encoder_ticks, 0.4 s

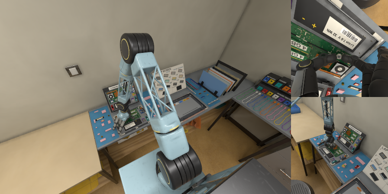R joints 2 47 12 123 -36 9 -80, 594 96 23, 6 7 -100, -53 85 3, 12, tips 0 -20 158, 30 116 164, 0 15 160, -30 116 164. Torso joints 564. Base. Camera 12 168 936, 62 -30 -72, -44 -90 0
2075,2578,2189,3445,1634,2149,1134,12,0,-20,158,30,116,164,0,15,160,-30,116,164,564,0,0,2048

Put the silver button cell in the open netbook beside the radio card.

2067,2584,2180,3442,1640,2142,1145,8,0,-18,158,30,115,164,0,13,159,-30,115,164,564,0,0,2048
